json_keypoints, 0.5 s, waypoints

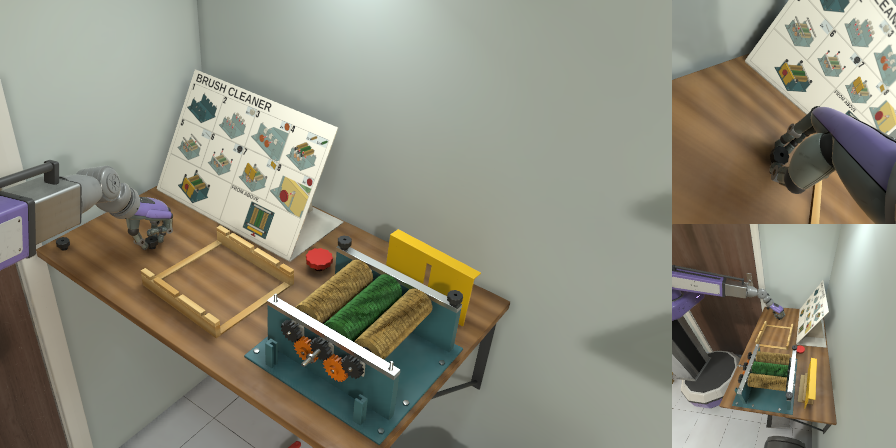R 697 201 22, 1 0 -100, 100 -1 1, 21, tips 15 29 122, 24 65 123, 6 65 122, -8 31 76, -18 32 69. Base. Camera -41 -810 955, 66 47 -59, 61 -79 5
{"arm": {"points": [696.3, 201.2, 141.6, 676.6, 201.4, 21.5, 717.5, 201.0, 21.7], "thumb": [14.6, 29.0, 121.8], "index": [23.9, 64.5, 123.1], "middle": [6.3, 65.2, 122.3], "ring": [-8.2, 31.1, 76.4], "little": [-17.8, 31.8, 68.6]}, "base": [0.0, 0.0, 0.000]}

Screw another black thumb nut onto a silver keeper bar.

{"arm": {"points": [693.6, 162.6, 186.7, 681.7, 162.3, 66.6, 706.7, 162.5, 66.8], "thumb": [16.6, 42.4, 117.7], "index": [22.4, 55.3, 121.0], "middle": [6.5, 59.4, 120.1], "ring": [-8.0, 29.3, 69.2], "little": [-15.5, 29.9, 60.4]}, "base": [-0.1, 0.1, 0.000]}
